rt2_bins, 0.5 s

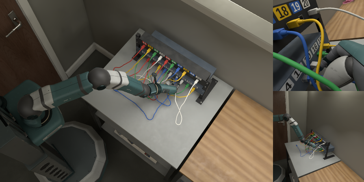R 763 -271 899, 83 27 -49, 27 -96 -6, 1, tips 11 34 124, 16 57 126, 6 45 63. Base. Camera 129 -672 2480, 25 30 -92, 75 -66 -1

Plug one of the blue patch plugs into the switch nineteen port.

0 128 139 130 128 128 131 255 130 144 117 131 113 116 128 128 128 128 128 128
